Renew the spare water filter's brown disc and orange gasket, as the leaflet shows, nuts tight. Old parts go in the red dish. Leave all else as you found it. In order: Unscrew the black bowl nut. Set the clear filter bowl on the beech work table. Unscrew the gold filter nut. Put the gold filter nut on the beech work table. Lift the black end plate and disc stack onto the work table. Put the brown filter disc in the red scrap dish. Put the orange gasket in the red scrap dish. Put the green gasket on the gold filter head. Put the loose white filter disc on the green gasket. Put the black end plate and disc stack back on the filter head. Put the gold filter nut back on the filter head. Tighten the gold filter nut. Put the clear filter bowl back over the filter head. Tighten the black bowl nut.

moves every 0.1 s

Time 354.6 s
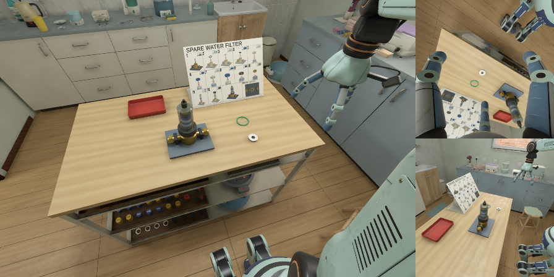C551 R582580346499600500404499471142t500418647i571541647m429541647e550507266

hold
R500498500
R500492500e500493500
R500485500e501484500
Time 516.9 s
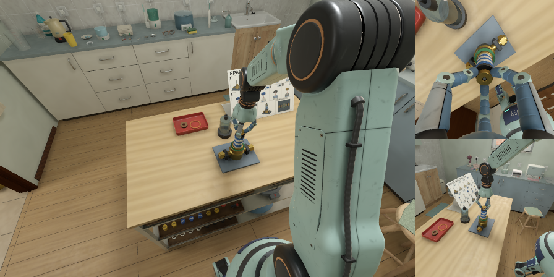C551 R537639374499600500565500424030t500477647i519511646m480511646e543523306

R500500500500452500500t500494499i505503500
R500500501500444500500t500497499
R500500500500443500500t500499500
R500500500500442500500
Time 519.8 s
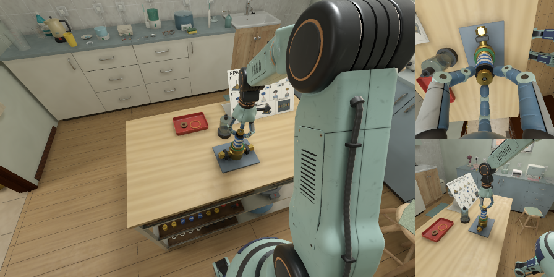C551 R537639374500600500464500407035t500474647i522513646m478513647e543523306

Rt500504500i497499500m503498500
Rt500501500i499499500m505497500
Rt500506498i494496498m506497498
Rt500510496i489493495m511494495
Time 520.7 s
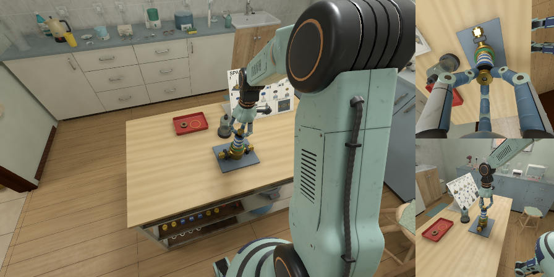C551 R537639374500600499442499419024t500480646i518510646m483510646e543523306

R500500500500558500500
R500499500500558500500t500509496i488494494m511493494
R500500500500560500500t500510496i487493494m512492494
R500500500500560500500i486493493m513491493
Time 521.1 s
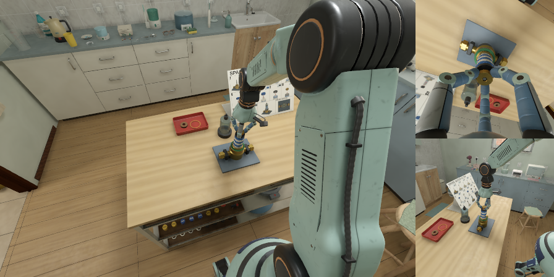C551 R537640374500600500400500494024t500480646i518510646m483510646e543523306

R500499500500559500500
R500499500500559501500t500510496
R500500500500558501500
R501500500500558500500
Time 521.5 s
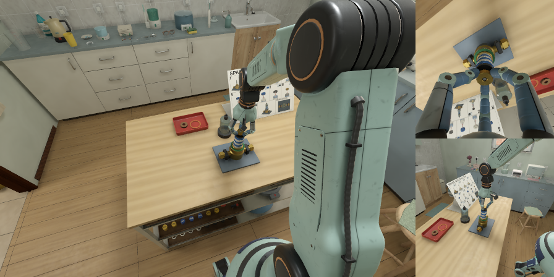C551 R537640374500600500433500574023t500481646i517510646m483510646e543523306

R500499500500558500500
R500500500500560500500
R501500500500559500500
R500499500500559500500
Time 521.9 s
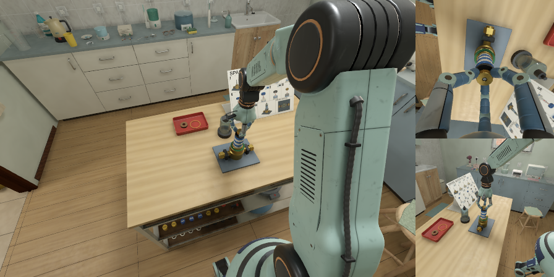C551 R537640374500600500514500599023t500481646i518510646m483510646e543523306

R500500500501559500500
R501500500501559500500
R500499500500559501500
R500500500500559501500
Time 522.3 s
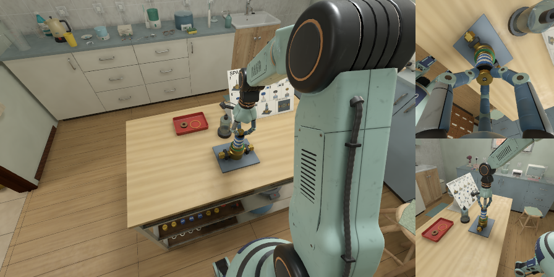C551 R537640374500600500586500552023t500481646i517510646m483510646e543523306

R500500500500560500500
R500499500500559500500
R500500500500559500500
R500500500500559500500i486494493m512490493
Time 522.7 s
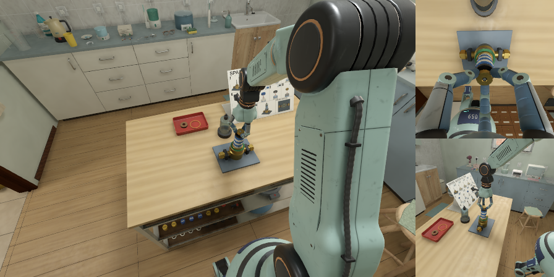C551 R537640374500600500594500465023t500480646i517510646m483510646e543523306

R500499500500559500500
R500500500500546500500
R500500500500521500500
Rt500509496i489495495m510492494
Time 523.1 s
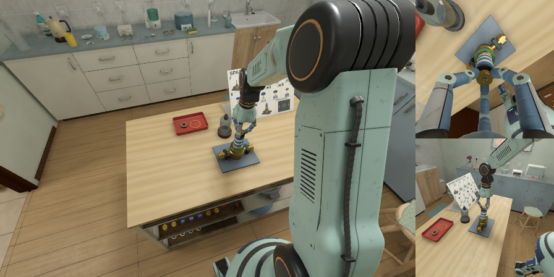C551 R537640374499600500555500416023t500480646i517510646m483510646e543523306

R500499500500501500500t500507497i491496496m508493495
hold
hold
R500500500500499500500t500504498i495498498m505497498
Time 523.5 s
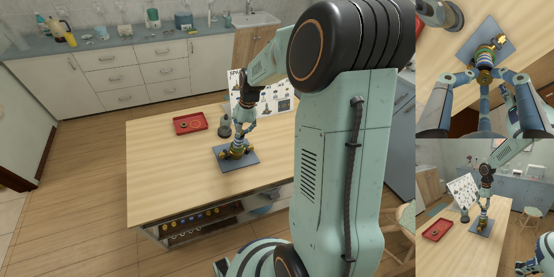C551 R537640374499600500554500416024t500480646i517511646m482510646e543523306

R499500500500497500500t500501500i500499500m501500500
R499499500500495500500t500498500i502501500m498501500
R500500499500491500500t500496500i503502500m496502500
R500500499500472500500t500493500i505503500m495503500
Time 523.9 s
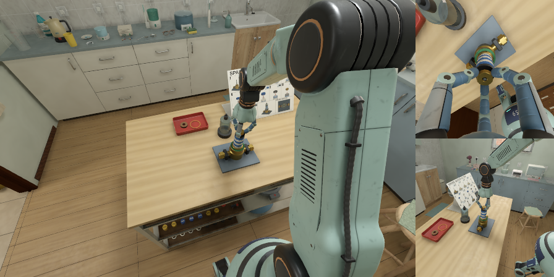C551 R537640374499600500561500421029t500478647i519512646m480511646e543523306

R500500500500452499500t500493500i505502500
R500500500500443499500t500497500i503501500
R500500500500442500500
R500500500500442500500
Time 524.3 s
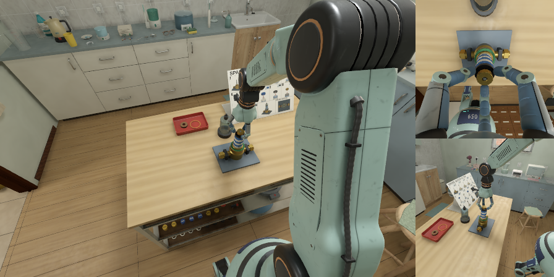C551 R537640374500600500599500486038t500472647i523514646m476513647e543523306

R500500500500441500500
R500500500500442500500
R500500500500443500500
R500500500500443500500
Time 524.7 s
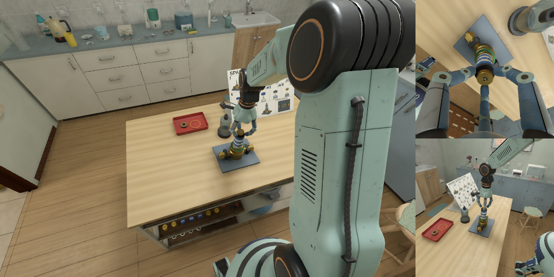C551 R537640374500600500574500568038t500473647i523514646m476513647e543523306

R500500500500441500500
R500500500500442499500
R500500500500442499500
R500500500500441500500
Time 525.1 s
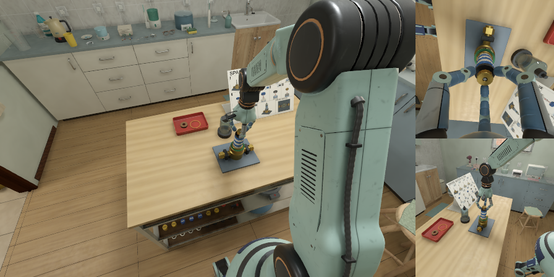C551 R537640374500600500495500600038t500473647i523514646m476513647e543523306

R500500501499441500500
R500500501500442499500
R500500500500442500500
R500500499500442500500
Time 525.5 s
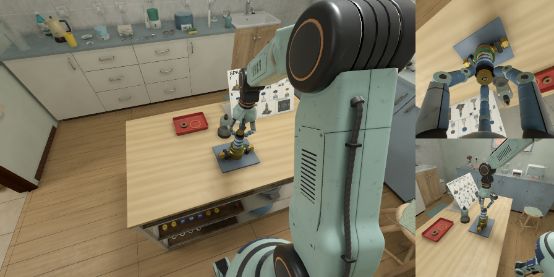C551 R537640374500600500419500559038t500473647i523514646m476513647e543523306

R500500500500442499500
R500500500500442499500
R500500500500442500500
R500500500500441500500
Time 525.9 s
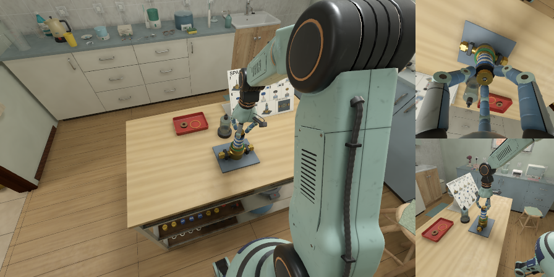C551 R537640374500600500403500476038t500473647i523514646m476513647e543523306

R500500500500442500500
R500500500500442499500
R500500500500445499500
R500500500500466500500
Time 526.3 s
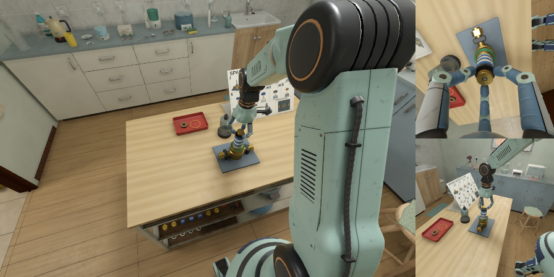C551 R537640374500600500455500411038t500473647i523514646m476513647e543523306

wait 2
R500500500500500500500
hold
Rt500506500i496497500m506497500
Rt500504499i498498499m503498499
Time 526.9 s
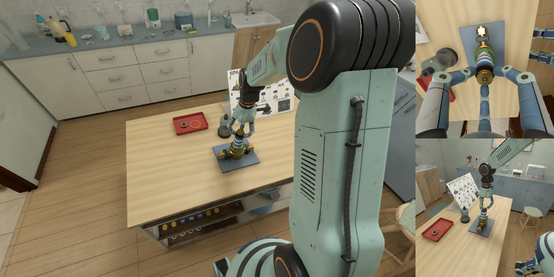C551 R537640374500600500464500407036t500474647i523513646m477513647e543523306

Rt500510496i487493495m514492494
Rt500505500i496498500m505497500
Rt500502501i501501501m498501501
Rt500503499i494497498m507496497
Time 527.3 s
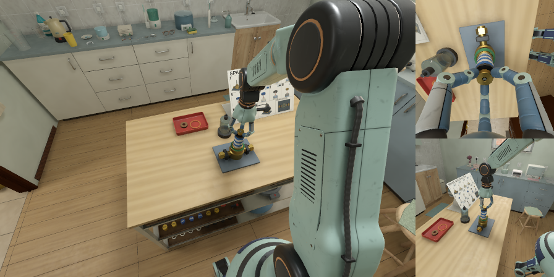C551 R537640374500600500464500407026t500479646i519511646m482511647e543523306

Rt500513493i481489489m520489488
Rt500522487i472483480m529483479
Rt500521488
Ri475484482m527484481
hold
Rt500520489
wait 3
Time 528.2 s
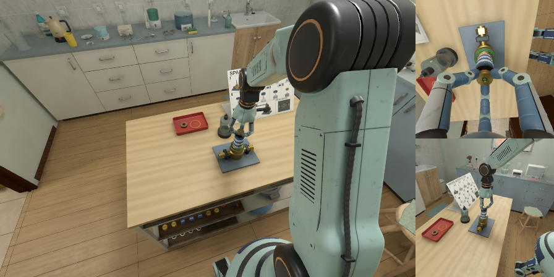C551 R537640374500600500464500407022t500481645i516510644m484510645e543523306

R500499500500521500500
R500499500500543500500
R500499500500552500500m525483482
R501499500500552500500
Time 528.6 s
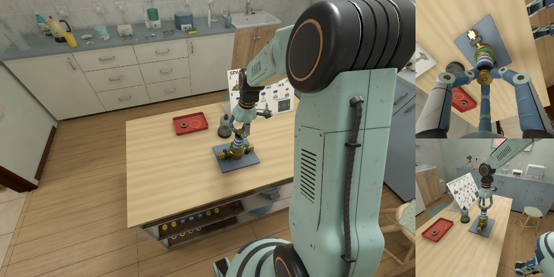C551 R537640374500600500423500436022t500481645i517510644m485511645e543523306

R501499500500551500500
R500499500500551500500
R500499500500551501500
R501499500500551501500
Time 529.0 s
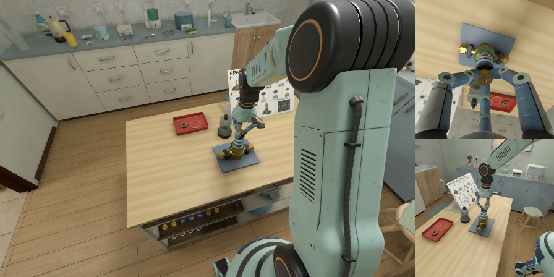C551 R537640374500600500400500508022t500481645i517510644m484510645e543523306

R501499500500552500500
R500499500500551500500
R500499500500551500500m524482482
R500499500500551500500
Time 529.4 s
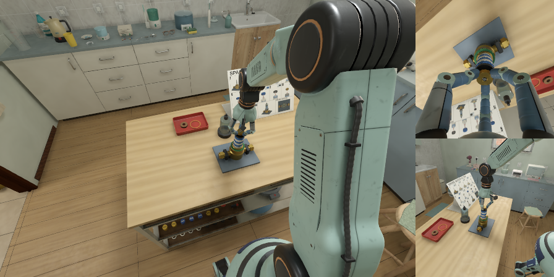C551 R537640374500600500434500575022t500481645i517510644m484510645e542523306

R500499499500552500500
R500499499500551501500
R500499500500552501500
R500498500500552500500
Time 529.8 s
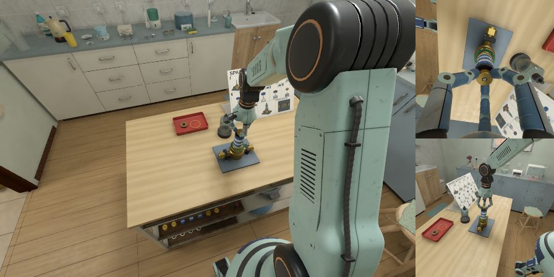C551 R537640374499600499506501600022t500481645i516510644m484510645e543523306

R500498499500552500500
R500499499501548500500
R500499500501538500500
R500498500500526500500
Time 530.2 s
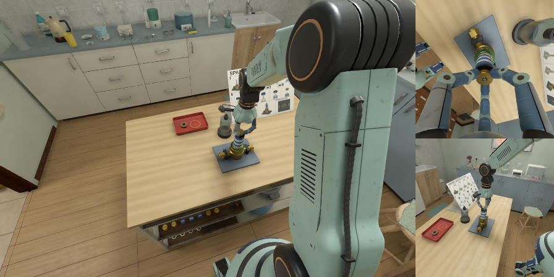C551 R537640374500600500568500573022t500481645i517509644m484510645e543523306

R500498500500520500500
R500499500500518500500m523481482
R499498500500518500500
R499498500500519500500i473487482m522480482
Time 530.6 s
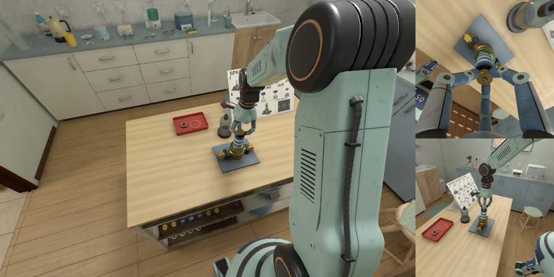C551 R537640374500600499586500551022t500481645i518508644m485511645e543523306

R499498500501519500500
R499498500501518500500t500521488i472489482m521478482
R500498500500513500500
R500498501500509500500m520476482
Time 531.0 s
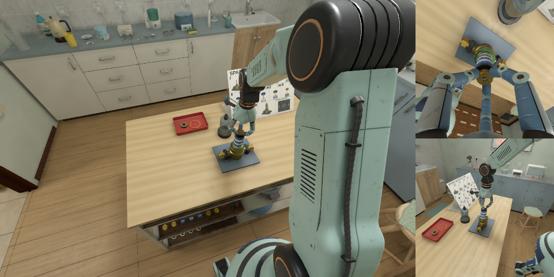C551 R537640374500600500596500529022t500481645i518507644m486512645e543523306

R499499501500507500500
R499499500500507500500i472490482m519475482
R500498500500507500500
R500498501500507500500i471491482m519474482
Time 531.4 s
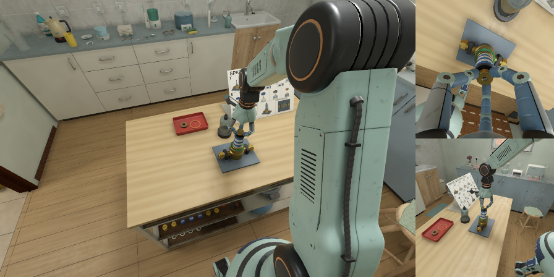C551 R537640374500600500598500519022t500480645i518507644m486512645e543523306

R499499501500507500500
R499499501501507500500
R500500500500499500500
Ri471492483m518473482
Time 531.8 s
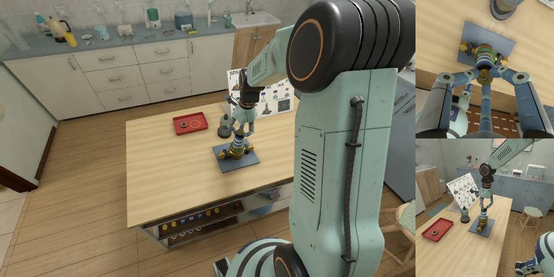C551 R537640374500600500599500515022t500480645i518507644m486512645e543523306

hold
hold
hold
Rt500499498i493498496m504501497
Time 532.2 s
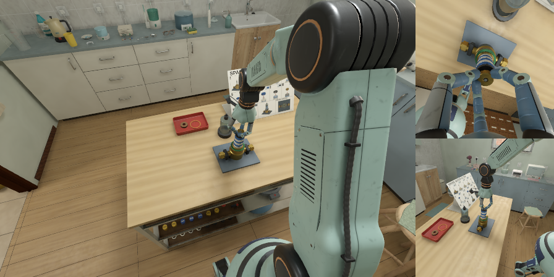C551 R536640374500600500599501516020t500483644i516511644m489487636e543523306

Rt500486500i508500498m497514503
Ri511497498m496515504
Rt500485502i511495498m494516507
Rt500498501i512501500m492517509
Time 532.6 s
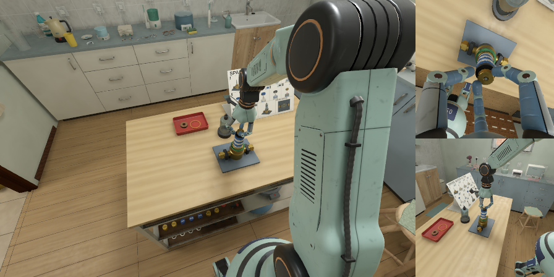C551 R537640374499600500599501516033t500469644i524509642m484494637e543523306

Rt500503501i505505502m492518508
Rt500506500i500506502m491518506
Ri497504502m491513503
Rt500500501i497502502m492506502
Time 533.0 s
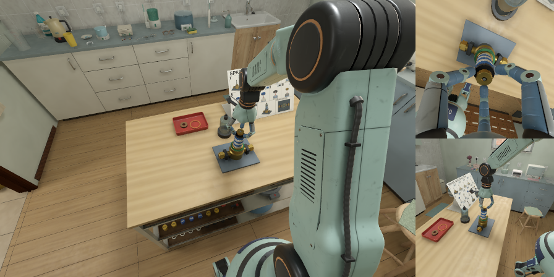C551 R537640374500600499599501516042t500473645i528514644m475514645e543523306

Rt500498502m497501502
Rm501499501
hold
R500499500t500492500i506504501m497503500
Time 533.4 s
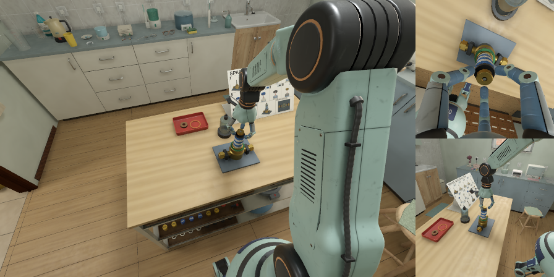C551 R537640374500600499599500516045t500471647i526515646m472515647e543523306

R500493500t500483500i514508501m488508500
R500486501500499500500
R499484504500496500500
R497487510500492500500t500497500
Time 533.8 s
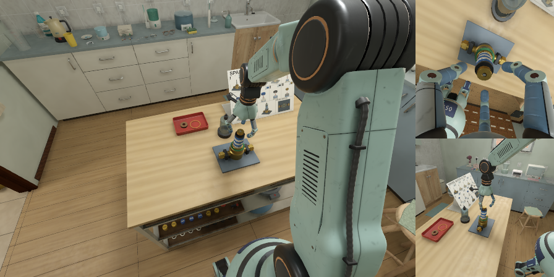C551 R537635375500600500598500518073t500455647i539522647m462522647e543522305

R493493521500487500500i501501500
R490498531500481500500
R488503539500476500500
R487506544500474500500
